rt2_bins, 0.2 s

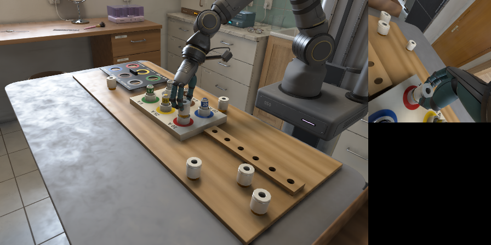R 540 -75 90, -1 -1 -100, 97 25 -2, 26, tips 11 19 104, 21 58 105, 5 57 105. Base. Camera 938 408 408, -55 -66 -52, -78 62 4

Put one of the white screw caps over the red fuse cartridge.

0 128 128 128 128 127 77 220 128 128 128 128 128 128 128 128 128 128 128 128
